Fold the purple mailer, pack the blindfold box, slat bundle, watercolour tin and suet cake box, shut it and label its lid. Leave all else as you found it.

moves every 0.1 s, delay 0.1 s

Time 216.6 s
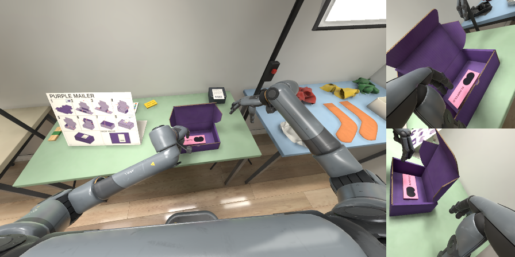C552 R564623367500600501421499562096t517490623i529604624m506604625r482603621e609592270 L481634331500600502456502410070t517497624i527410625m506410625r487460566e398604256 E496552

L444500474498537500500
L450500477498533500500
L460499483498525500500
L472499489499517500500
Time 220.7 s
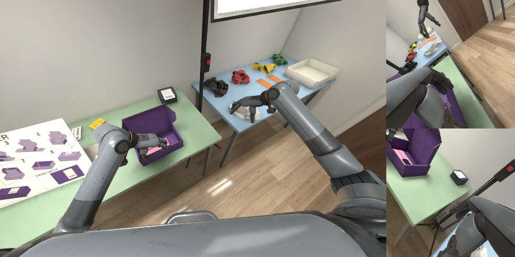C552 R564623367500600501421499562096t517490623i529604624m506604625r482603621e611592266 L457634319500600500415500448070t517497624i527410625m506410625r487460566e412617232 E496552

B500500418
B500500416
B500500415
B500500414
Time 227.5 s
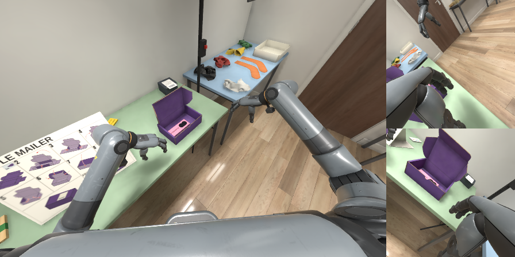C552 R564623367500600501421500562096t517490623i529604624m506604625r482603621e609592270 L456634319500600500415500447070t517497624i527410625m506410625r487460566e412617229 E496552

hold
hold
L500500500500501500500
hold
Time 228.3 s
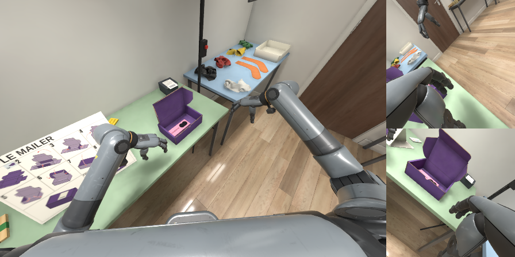C552 R565623366500600501422499563096t517490623i529604624m506604625r482603621e609592269 L457634320500600500414500448070t517497624i527410625m506410625r487460566e411617230 E496552

E582493
E613490
E634488
E645487
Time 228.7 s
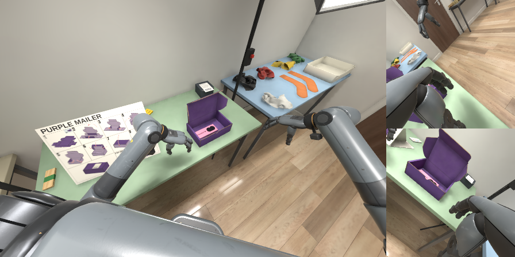C550 R608624335500600501449499586096t517490623i529604624m506604625r482603621e616593228 L491635329500600500402500482070t517497624i527410625m506410625r487460566e416618261 E517550

E643487
E630488
E605490
E571493
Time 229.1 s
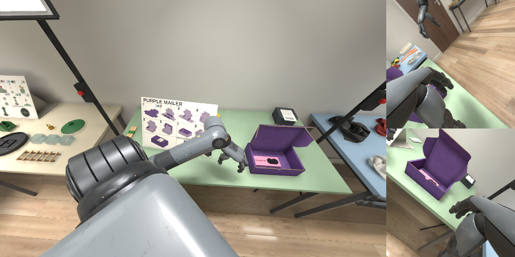C547 R648625255500600501507499600096t517490623i529604624m506604625r482603621e594594163 L548636316500600500409500540070t517497624i527410625m506410625r487460566e448619303 E551547

hold
hold
hold
hold
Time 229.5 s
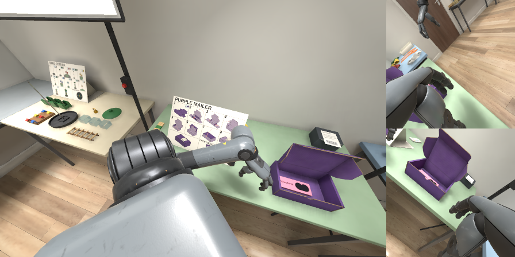C546 R650625227501600501525499597096t517490623i529604624m506604625r482603621e580594146 L562636306500600500417500556070t517497624i527410625m506410625r487460566e462619311 E562546

hold
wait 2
L487503511
L473507524t500501500i500499500m500499500
L461510533
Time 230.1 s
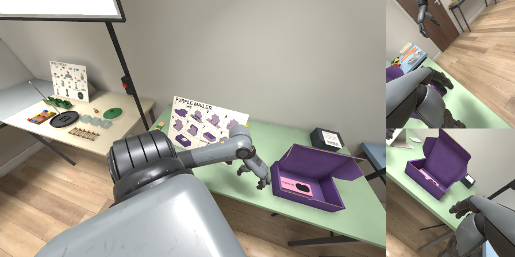C546 R650625227500600501525499597096t517490623i529604624m506604625r482603621e579594146 L559637309500600500418500557071t517497624i527410625m506410625r487460566e460619311 E562546

L454511540i500498500m500498500e463489490
L451512543i500499500e465488488
L450513544t500501500i500499500e468487490
L449514545e473487492
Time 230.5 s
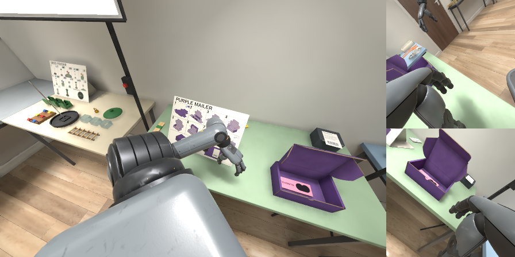C546 R650625227501600501525499597096t517490623i529604624m506604625r482603621e579594146 L537643329501600500418500557073t517498624i528409625m506408625r487460566e441613306 E562546

L448513544500499501500t500502500i500499500m500499500e477488492
L448508539500496500500
L447503532501493500500i500499500
L442498526503488500500i500499500
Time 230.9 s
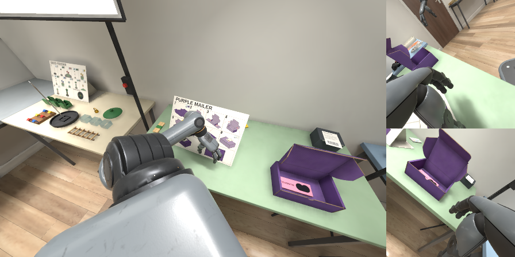C546 R650625227501600501525499597096t517490623i529604624m506604625r482603621e579594146 L517646344501600500415501553075t516499624i528408625m506407625r487460566e434609302 E562546

L438494522504485499500t500501500i500498500m500499500
L436492521504483499500i500499500
L435491521503483499500t500501500i500499500m500498500e486490467
L435492522503483499500
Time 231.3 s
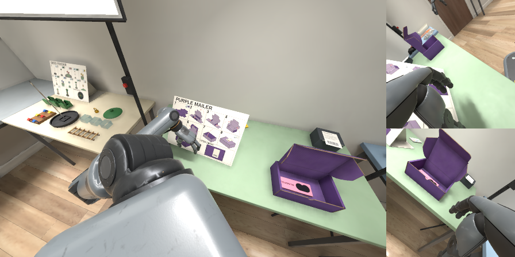C546 R650625227501600501525499597096t517490623i529604624m506604625r482603621e580594146 L486643356503600506405501530078t516500624i528406625m506406625r487460566e422602286 E562546

L435493522503483499500t501501500i500499500
L436493521503483499500
L438493521503484499500t500501500i500499500m500499500
L448497523503486499500t500501500i500499500
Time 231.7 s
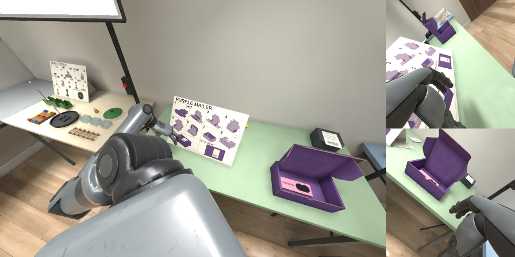C546 R650625227501600501525499597096t517490623i529604624m506604625r482603621e580594146 L459640365503599511400503505080t517501624i528405625m506405625r487460566e419599278 E562546

L458503527503488500500t500501500i500499500m500498500
L468513537503489501500t500501500i500499500
L474521547502490501500t500501500i500499500
L476525552502491501500i500499500
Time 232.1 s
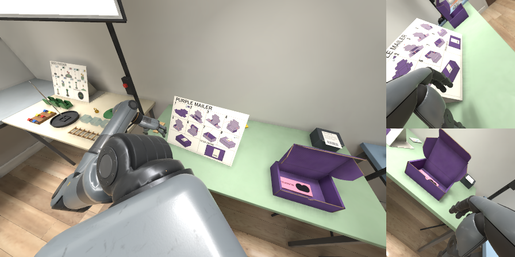C546 R650625227501600501525499597096t517490623i529604624m506604625r482603621e579594147 L444643378502599515401503490082t517503623i528404625m506404625r487460566e419599282 E562546

L478526553502492501500t500501500
L487523550502493501500
L496518544502495501500
L503512536
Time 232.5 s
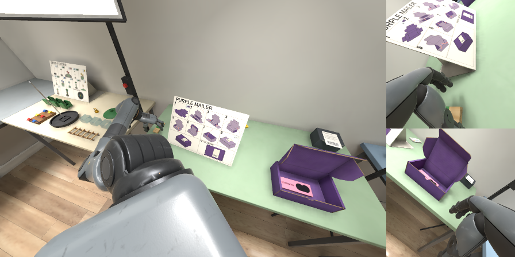C546 R650625227501600501525499597096t517490623i529604624m506604625r482603621e580594146 L437654401501599517402504478084t517504623i528404625m506403625r487460566e425599305 E562546

L507508528
L506504515
L502501505501500501500
hold
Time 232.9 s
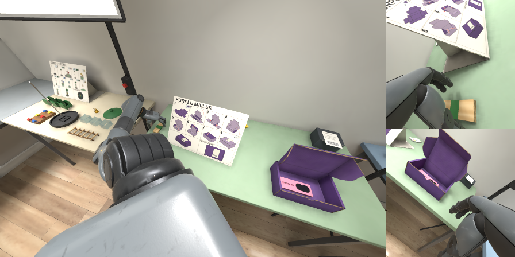C546 R650625227501600500525499597096t517490623i529604624m506604625r482603621e579594146 L438656409500598517403504478084t517504623i528404625m506403625r487460566e429598313 E562546

hold
Lt500499500
L500503500
L500505500
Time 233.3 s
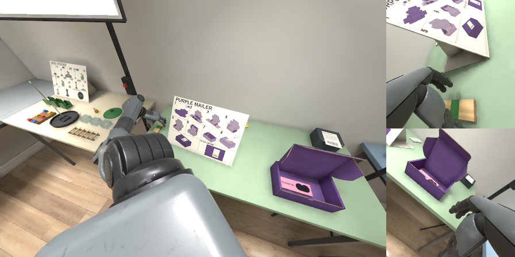C546 R650625227501600501525499597096t517490623i529604624m506604625r482603621e579594146 L439656409500598518402504478083t517503623i528404625m506403625r487460566e429599313 E562546

L500505500
L500505500500501500500t500499500i500499500
L499505500i500501500m500501500
L499505501
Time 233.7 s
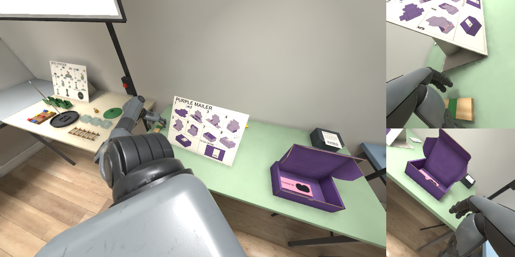C546 R650625227501600501525499597096t517490623i529604624m506604625r482603621e579594146 L438659409500598518402504479082t517502623i528403625m506404625r487460566e430599314 E562546

L500505501
L500504500i500501500
L499504500
L499505500500501500500m500501500
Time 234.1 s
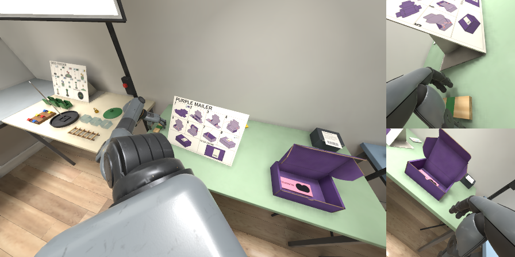C546 R650625227501600501525499597096t517490623i529604624m506604625r482603621e579594146 L438661410500598518402504479081t517502624i528405625m506404625r487460566e431599315 E562546

L499505501
L499505501t500499500i500501500
L499504500t500495501m500501500
L499504500t500499500
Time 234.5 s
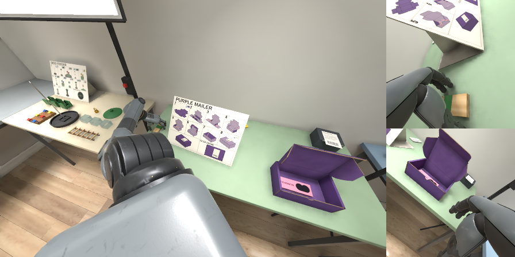C546 R650625227501600500525499597096t517490623i529604624m506604625r482603621e579594146 L438663410500598518402504480079t517501624i528406625m506405625r487460566e432599316 E562546

L499505500
L500500500
hold
hold
